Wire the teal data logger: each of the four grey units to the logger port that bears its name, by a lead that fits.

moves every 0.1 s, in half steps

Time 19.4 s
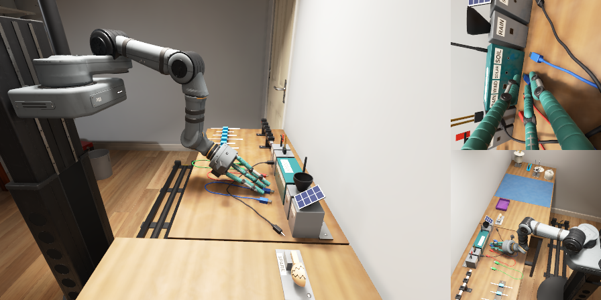C525 R532613402582550471448543426026e470517424

hold
hold
R500500500500500500474
hold
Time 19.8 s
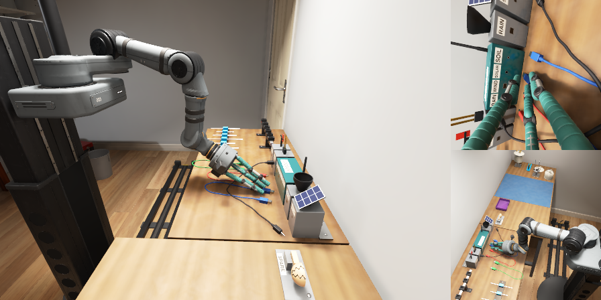C525 R532613402582550471448543426022e470517425

hold
hold
hold
hold
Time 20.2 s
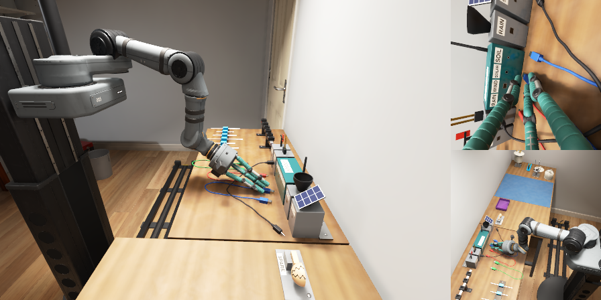C525 R532613402582550471448543426019e470517425

hold
hold
hold
hold
R501482502500496500500
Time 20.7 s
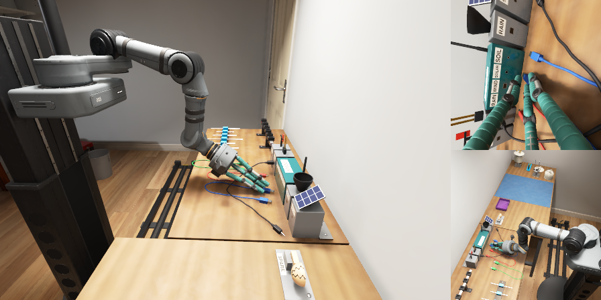C525 R532613402582550472448543426019e470517425

R501464509499492498500
R503464533499482498500
R506472557499474498500
R507478563500472500500
